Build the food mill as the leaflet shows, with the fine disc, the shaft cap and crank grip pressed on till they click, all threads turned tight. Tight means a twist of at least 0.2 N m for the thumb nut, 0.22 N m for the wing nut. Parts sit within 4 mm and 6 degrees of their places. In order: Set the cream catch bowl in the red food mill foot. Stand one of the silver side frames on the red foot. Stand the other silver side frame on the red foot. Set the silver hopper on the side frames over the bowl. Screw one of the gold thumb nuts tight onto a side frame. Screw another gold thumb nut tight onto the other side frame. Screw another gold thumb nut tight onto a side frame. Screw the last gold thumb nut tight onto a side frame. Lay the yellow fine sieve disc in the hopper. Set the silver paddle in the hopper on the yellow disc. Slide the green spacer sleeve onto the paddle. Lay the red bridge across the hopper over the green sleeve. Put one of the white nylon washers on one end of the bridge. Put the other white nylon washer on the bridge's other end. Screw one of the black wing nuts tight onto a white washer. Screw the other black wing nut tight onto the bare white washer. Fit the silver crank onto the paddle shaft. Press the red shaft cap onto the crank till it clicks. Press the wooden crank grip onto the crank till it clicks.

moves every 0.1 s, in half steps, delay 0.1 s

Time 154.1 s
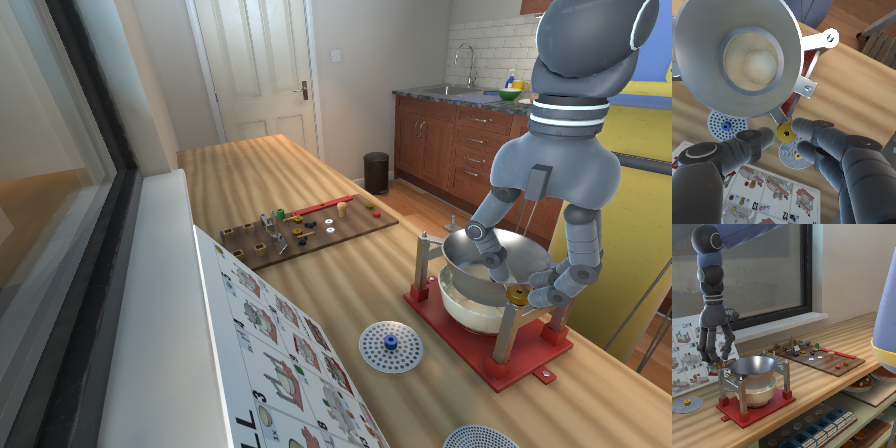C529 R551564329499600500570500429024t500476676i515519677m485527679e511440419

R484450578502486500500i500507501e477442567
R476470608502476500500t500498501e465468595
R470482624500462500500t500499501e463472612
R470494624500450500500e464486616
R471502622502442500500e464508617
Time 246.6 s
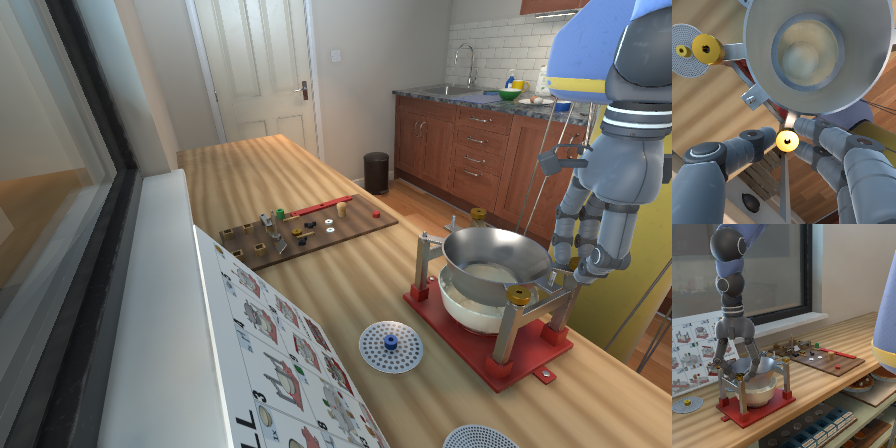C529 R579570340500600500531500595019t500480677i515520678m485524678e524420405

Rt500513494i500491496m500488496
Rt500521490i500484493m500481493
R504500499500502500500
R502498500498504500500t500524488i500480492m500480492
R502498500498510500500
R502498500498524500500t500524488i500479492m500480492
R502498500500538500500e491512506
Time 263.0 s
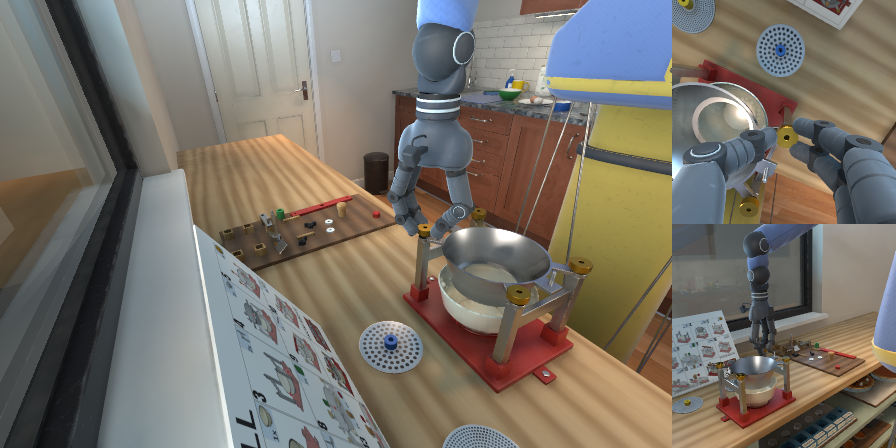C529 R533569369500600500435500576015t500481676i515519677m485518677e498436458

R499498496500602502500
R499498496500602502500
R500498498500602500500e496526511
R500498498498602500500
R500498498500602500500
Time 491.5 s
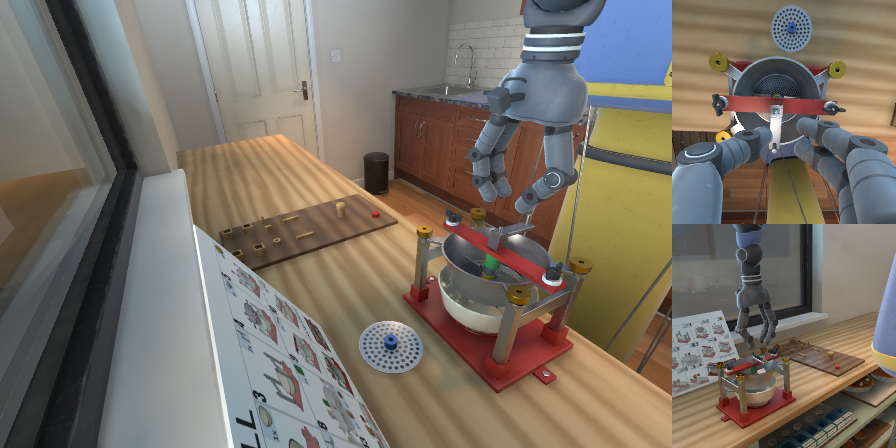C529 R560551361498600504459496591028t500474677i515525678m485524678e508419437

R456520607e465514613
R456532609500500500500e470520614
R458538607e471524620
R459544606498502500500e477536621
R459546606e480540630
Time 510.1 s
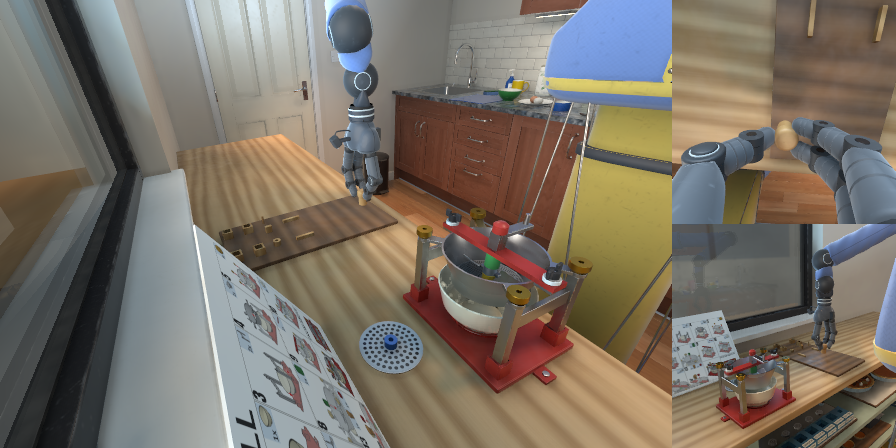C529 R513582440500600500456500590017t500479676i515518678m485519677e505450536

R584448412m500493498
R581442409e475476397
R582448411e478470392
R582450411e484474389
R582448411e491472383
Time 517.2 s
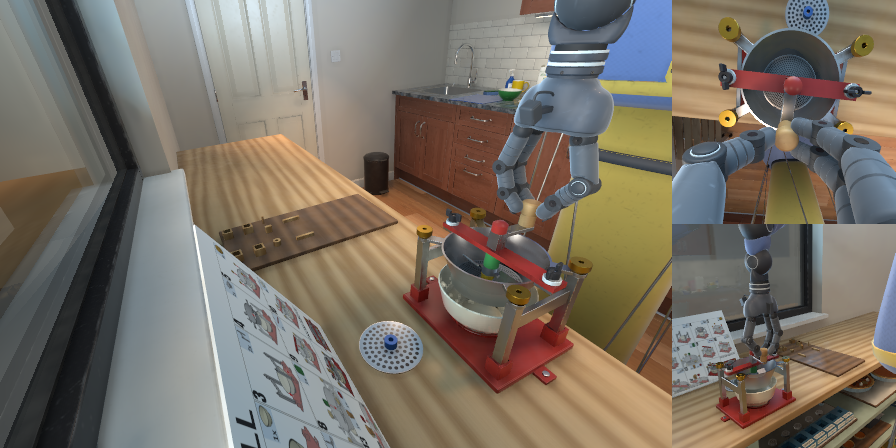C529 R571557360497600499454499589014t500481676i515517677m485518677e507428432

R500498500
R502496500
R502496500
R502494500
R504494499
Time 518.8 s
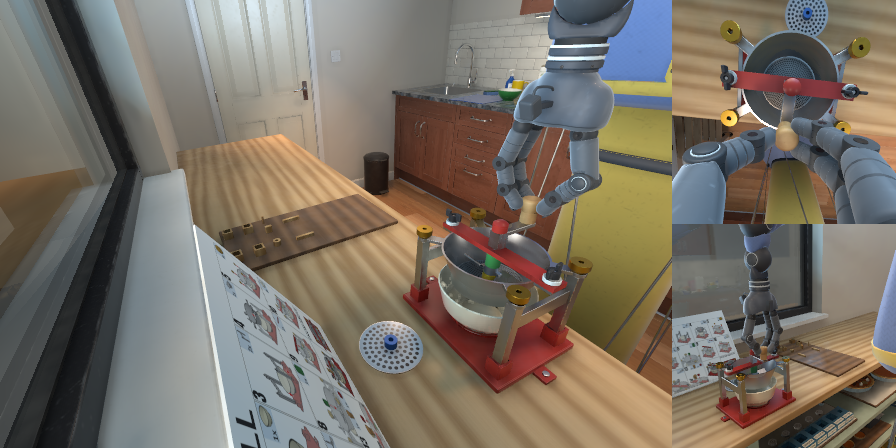C529 R571555360497600499454499589014t500481676i515517677m485519677e507427432

hold
R500498500502500500500
R498498499501500496500
R496498499501500494500t500523490i500481492m500482493
R496498499501500496500
R498500500500500500500
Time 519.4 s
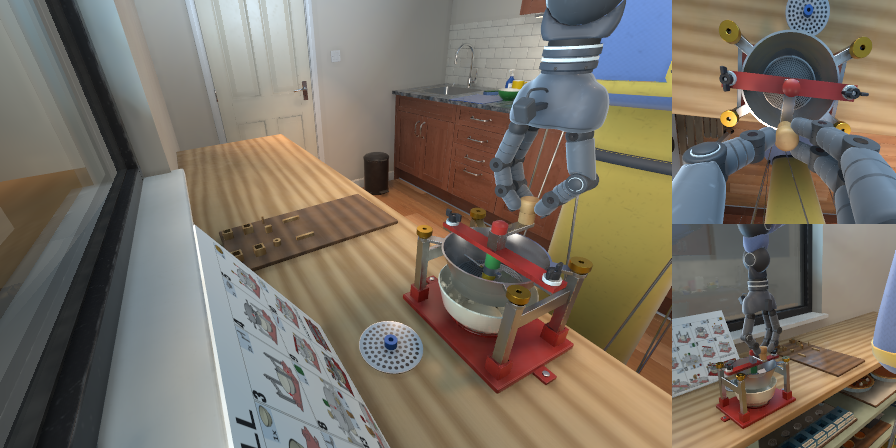C529 R570555360501600500454500589014t500481676i515517677m485519677e506428435

R504500499499500504500
R506502501497500507500
R506502501497500507500
hold
hold
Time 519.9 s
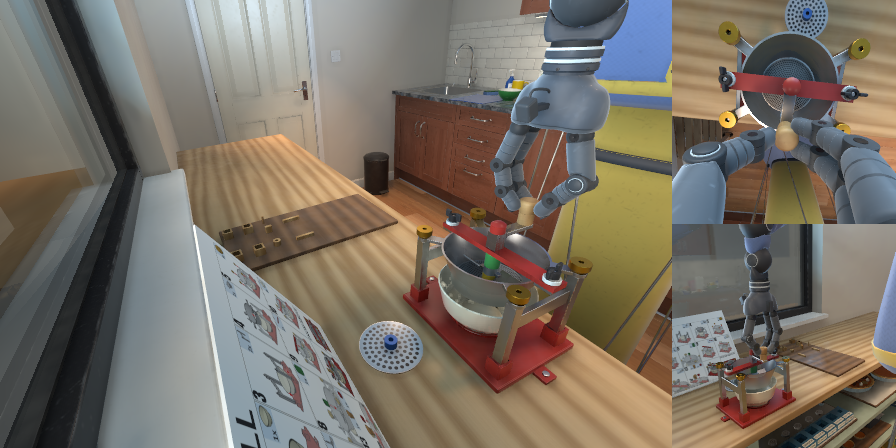C529 R570556361497600499454500589014t500481676i515517677m485519677e507428433

hold
Rt500512495i500490496m500491497
Rt500500501i500499500m500499500
Rt500499500i500501500m500501500
Rt500498500i500503500m500503500
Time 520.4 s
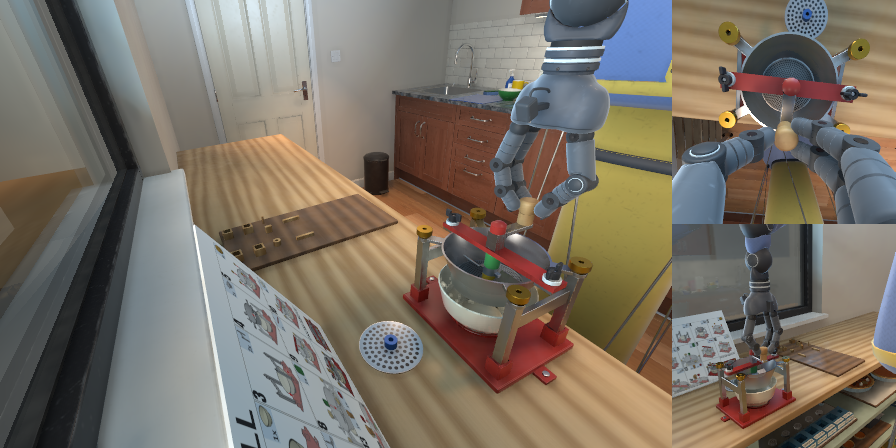C529 R570556361497600499454500589017t500479677i515517678m485519678e507428433

Rt500497499i500504500m500504500
Rt500493500i500510500m500508500
Rt500492500m500508500
Rt500495500m500505500
Rm500501500
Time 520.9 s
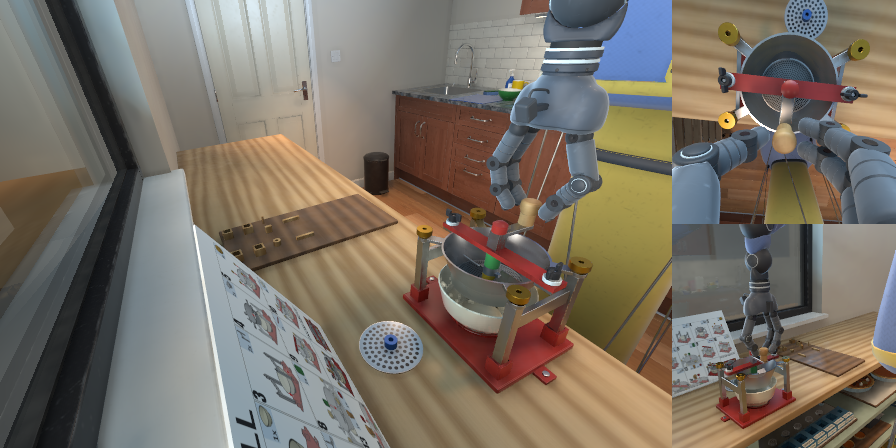C529 R570556361497600499454500589034t500471676i515527678m485528678e507428433

hold
R504486499
R504468499
R502454501t500491500i500509500m500509500
R501454506t500488500i500512500m500512500e502458518
R497452513501500498500e510430524
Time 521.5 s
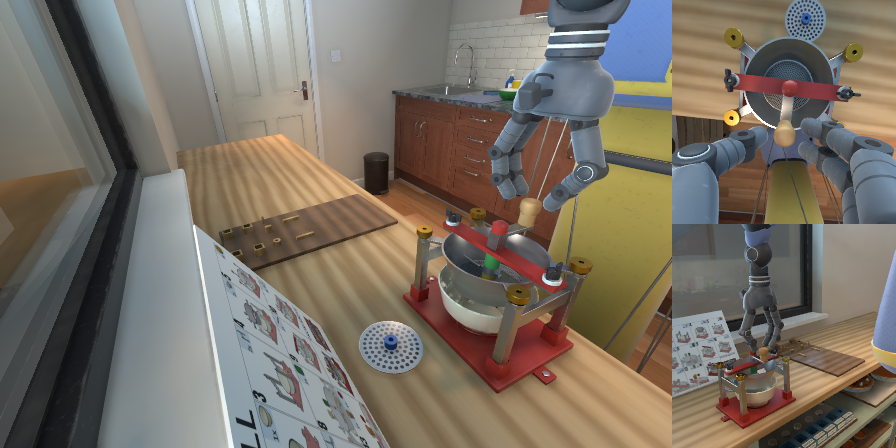C529 R570551361497600499454500589040t500468676i515530678m485530678e507425435

R491444523e506424542
R487442530503500495500e498446554
R488450528
R494468518
R499486506
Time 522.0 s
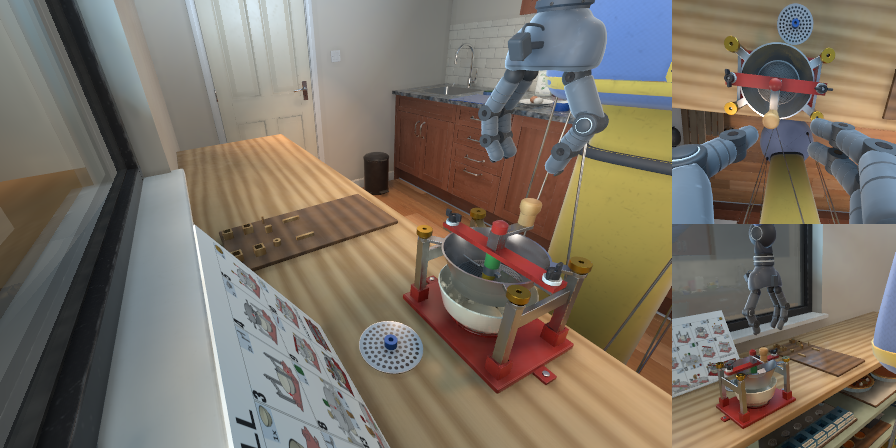C529 R567538366500600499454500589059t500458676i515540678m485540678e508409444

hold
R503498497
hold
R510500491t500508500i500492500m500492500
R519506477t500501500i500499500m500499500
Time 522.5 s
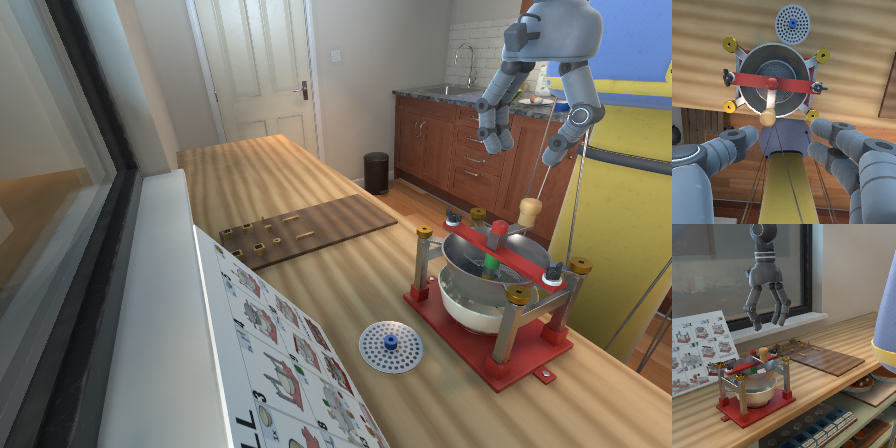C529 R567536367500600500454500589059t500458676i515540678m485540678e508408445

R525520465t500506499i500495499m500495499
R527540465t500504500i500495500m500495500
R521558475i500496500m500496500
R512570489t500503501i500496501m500496501
R504566499t500502500i500499500m500499500e492550485
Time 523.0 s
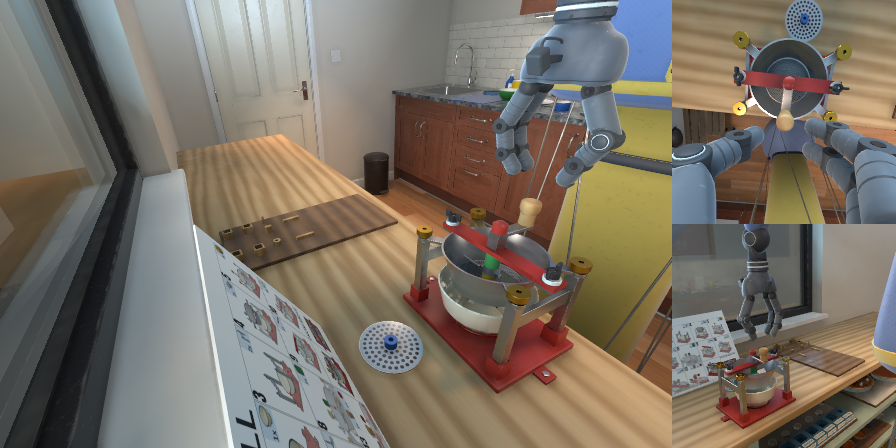C529 R571544360500600500454500589045t500465676i515533678m485533678e510414435

R502554501t500507498i500495499m500494499e494538491
R502532501t500507500i500493500m500493500
R504516501t500510501i500489501m500489501
R504504499t500509501i500489501m500489501
Rt500502500i500498500m500498500
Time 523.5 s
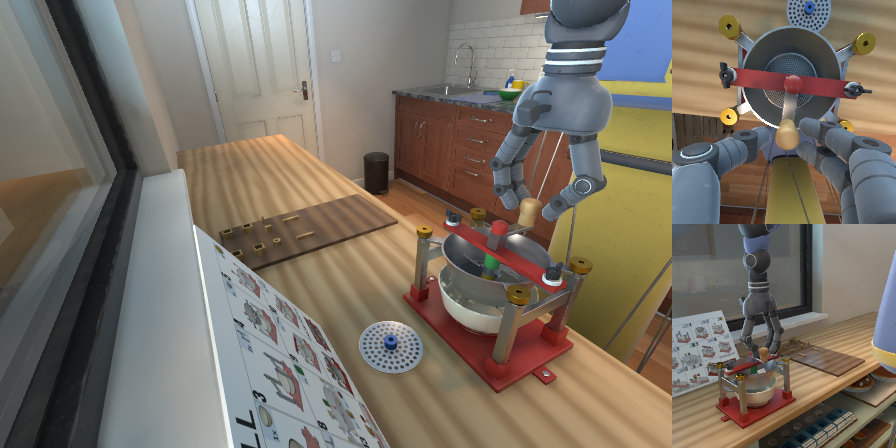C529 R571556360500600500454500589028t500474676i515525678m485525678e509423431

Rt500507498i500494498m500494498
Rt500512495i500491496m500491496
Rt500514495i500489496m500489496
hold
hold
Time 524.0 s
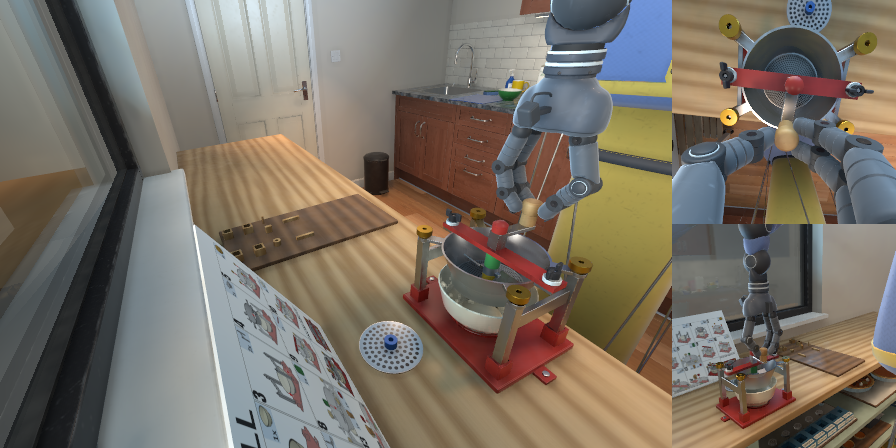C529 R571557360500600500454500589017t500480676i515520677m485519677e509423431

R502496500501500498500
R500494498503498493500
R495492497504498491500
R495492497504498491500
R497492495504498491500
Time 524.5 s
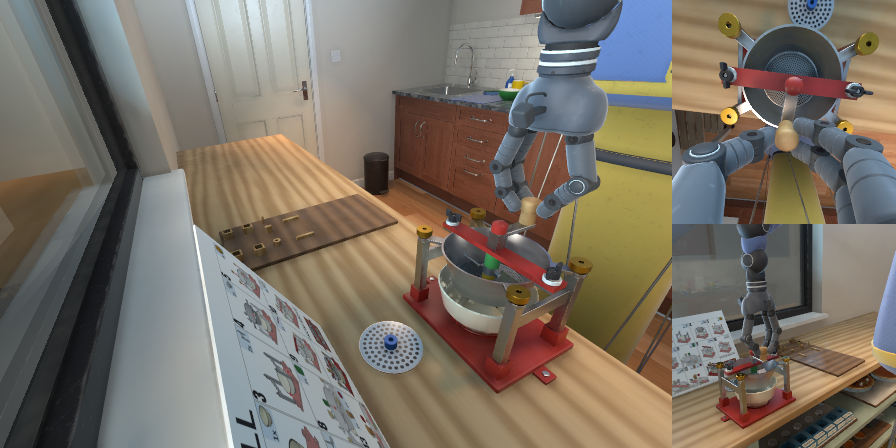C529 R570556360505600502453500589017t500480676i515519677m485519677e508424434

R497492497504498493500
R497494497504498493500
R497494497504500493500
R500494498503500495500
hold
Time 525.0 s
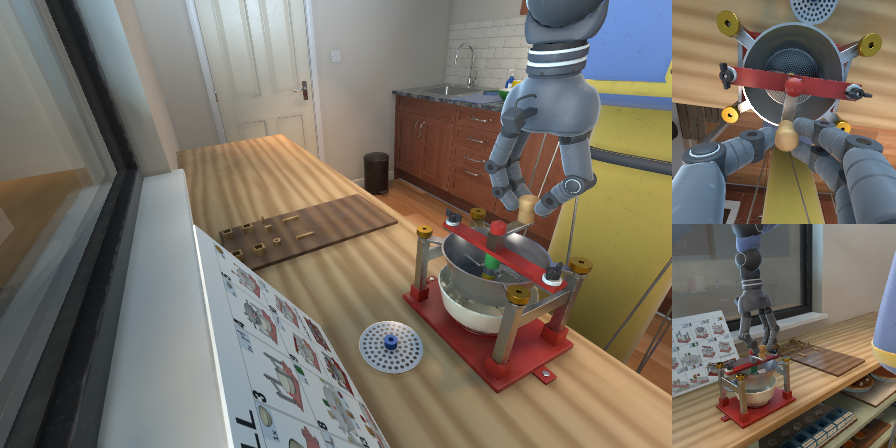C529 R569555359512599506452501588017t500480676i515519677m485519678e506425436

hold
R506500501497500505500
R509502502496498507500
R509502504496498509500
R509502504496498509500
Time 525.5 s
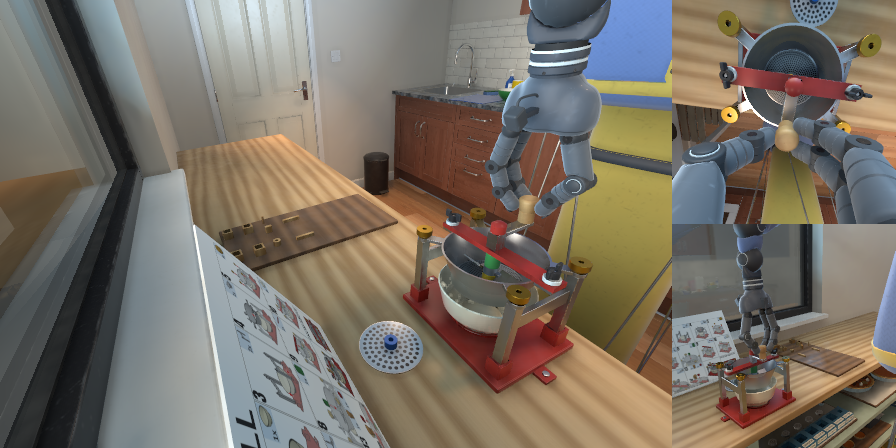C529 R569555360509600504452501588017t500480676i515519677m485519677e507424436

R507502503496500507500
R507500503497500507500
hold
R504500501499498502500
R504500499
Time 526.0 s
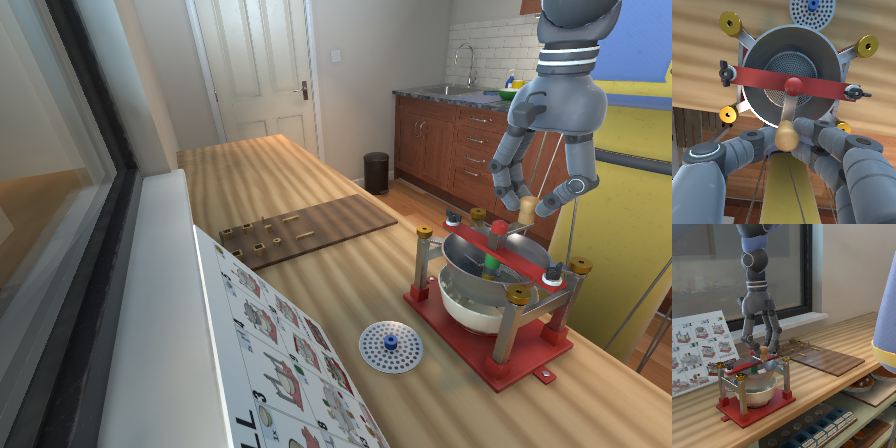C529 R570556360503600502451500587017t500480676i515519677m485519677e508424434

R504498501500500502500
hold
R504498499
hold
hold
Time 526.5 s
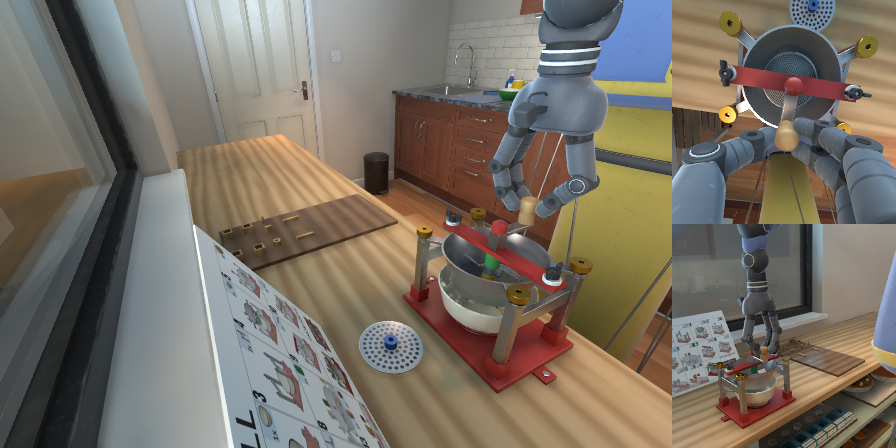C529 R570556361503600502451500587017t500480676i515519677m485519677e508423433

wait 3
R502500500
hold
hold
R501498498
hold
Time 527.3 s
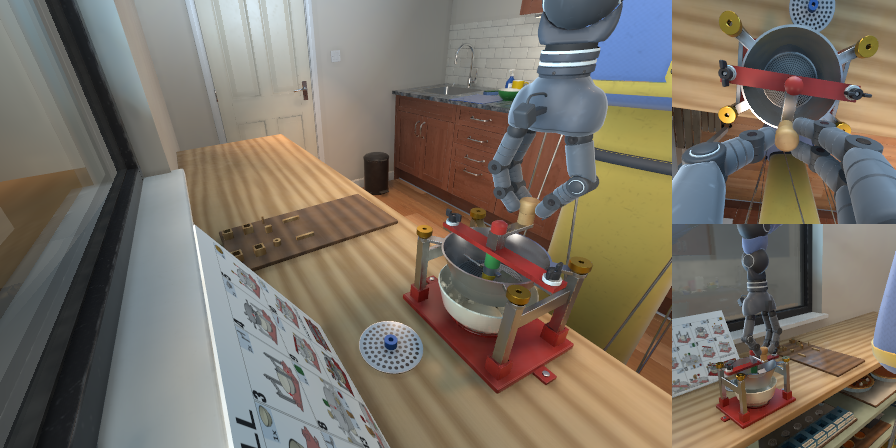C529 R570556361503600502451500587017t500480676i515519677m485519677e508424433

hold
hold
Rt500506498i500496499m500495499
Rt500501500i500499500m500499500
Rt500499500i500501500m500501500
Rt500497500i500503500m500503500
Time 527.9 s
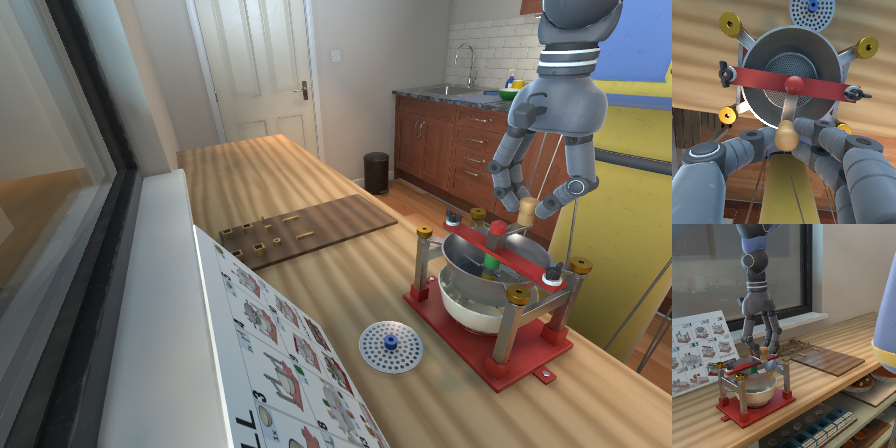C529 R570556360503600502451500587018t500479676i515520678m485520678e508424433

Rt500496500i500504500m500504500
Rt500493500i500507500m500507500
hold
Rt500496500
Ri500502500
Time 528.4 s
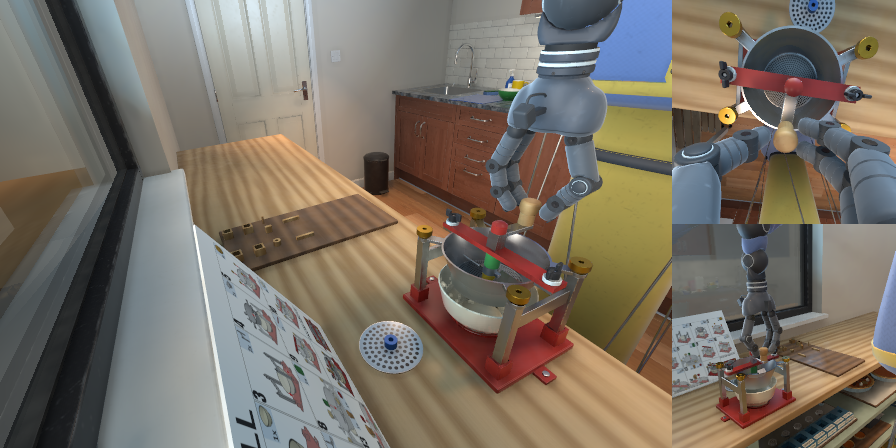C529 R570556360503600502451500587032t500472676i515526678m485527678e508424433

Rm500501500
R502486500
R502466500
R502452501t500491500i500509500m500509500
R501452506t500488500i500512500m500512500e499466523
R497446513e499460531
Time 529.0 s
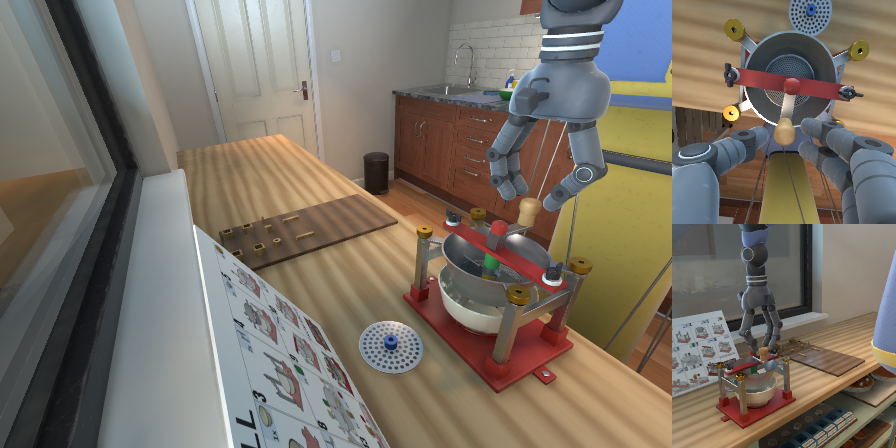C529 R570551361503600501451500587039t500468676i515530678m485530678e508420435

R491434525499500502500e498450546
R490432529497500505500
R492442527
R496462517500500502500
R499484506
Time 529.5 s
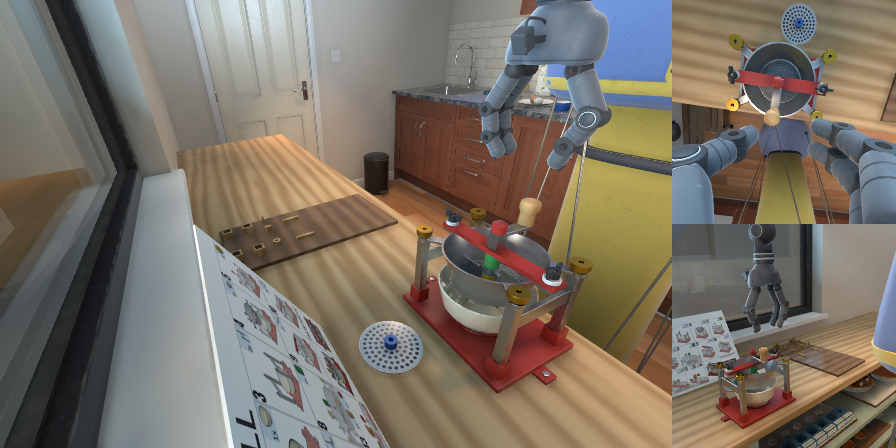C529 R567536366501600499451501587059t500459676i515540678m485540678e508408445

hold
hold
hold
hold
hold
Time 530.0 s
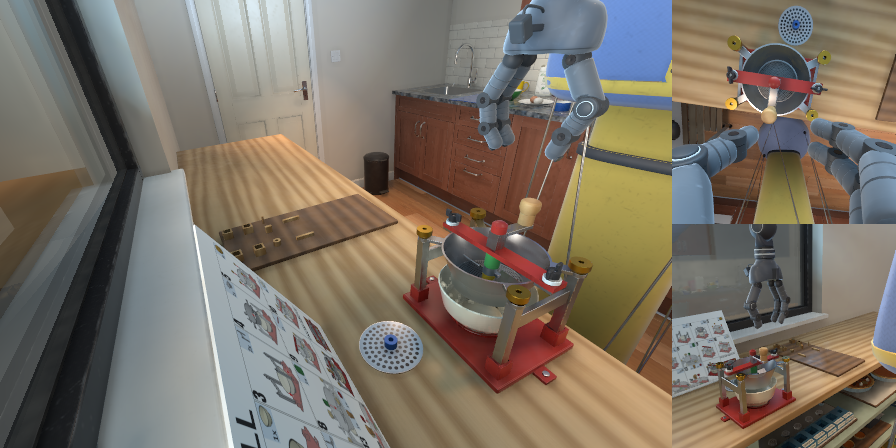C529 R567534367500600500451500587059t500459676i515540678m485540678e508407446

hold
hold
hold
hold
hold
